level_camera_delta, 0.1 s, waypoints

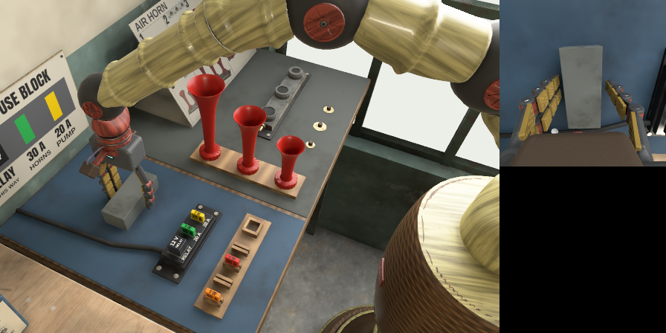R -242 730 566, -1 100 0, 93 1 -38, 78. Base. Camera 762, 2 74 67, 100 -3 0

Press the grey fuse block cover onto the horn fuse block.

R500500500500500500460 B501500500
